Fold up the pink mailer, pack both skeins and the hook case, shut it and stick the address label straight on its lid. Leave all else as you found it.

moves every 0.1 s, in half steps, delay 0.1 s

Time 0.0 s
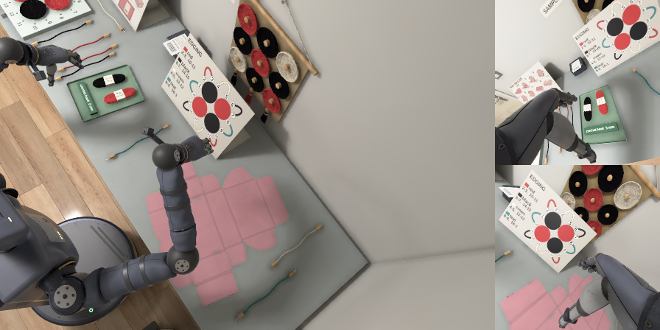C568 R495771358500600500570500571096t515488623i521606624m504606625r487607622l472604602e494766274 L385776429500600500430500428096t515512623i521394624m504394625r487393622l472396602e304776405

hold
R500496500 L500496500
R500488500e500488500 L500488500e500488500
R500476500e500474500 L500476500e498474500
R500464498e500464500 L500464498e498462500
R498454498e500458500 L500454498e502458500
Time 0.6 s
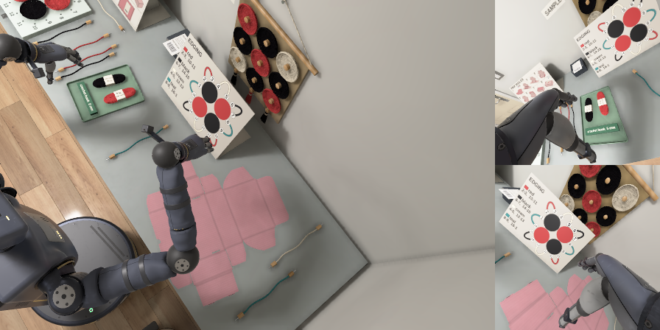C568 R495767358500600500570500571096t515488623i521606624m504606625r487607622l472604602e494763274 L385772429500600499430500428096t515512623i521394624m504394625r487393622l472396602e304773405

R500446500e496450503 L500446498e506454503
R500452500e498454502 L500450500e504458501
R500458500e500460500 L500458500e500460500
R500460500e500460500 L500460500e500460500
R500462500e500462500 L500462500e498462500
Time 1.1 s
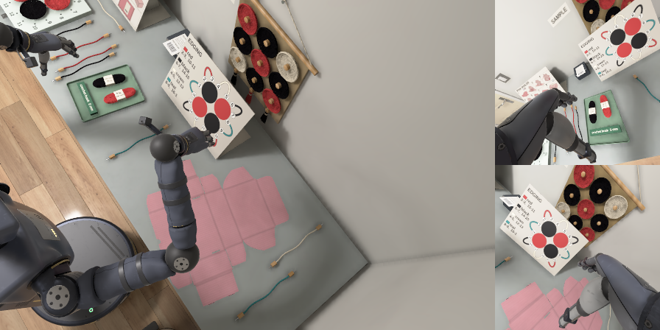C568 R495753358500600500570500571096t515488623i521606624m504606625r487607622l472604602e493749275 L385758429500600499430500428096t515512623i521394624m504394625r487393622l472396602e305759405

R500462498e500462500 L500462500e498460500
R500462500e500462498 L500462500e498462500
R500460500e500460500 L500460500e500462500
R500460500e500460500 L500460500e500460500
R500462500e500460500 L500462500e498460500
